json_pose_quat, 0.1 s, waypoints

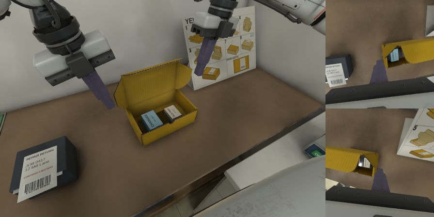R 494 -313 164, -2 18 -98, 12 -98 -18, 0. L 457 -6 164, 3 -18 -98, 12 -98 18, 0. Base. Camera 143 -31 440, 63 -27 -73, -39 -92 0
{"right": {"position": [0.494, -0.313, 0.164], "rotation": [0.090, -0.994, -0.060, 0.005], "gripper": 0.000}, "left": {"position": [0.457, -0.006, 0.164], "rotation": [0.089, 0.994, 0.063, 0.008], "gripper": 0.000}, "base": [0.000, 0.000, 0.000]}

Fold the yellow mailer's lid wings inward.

{"right": {"position": [0.520, -0.313, 0.171], "rotation": [0.125, -0.992, -0.029, 0.004]}, "left": {"position": [0.482, 0.001, 0.170], "rotation": [0.124, 0.988, 0.093, 0.013]}}
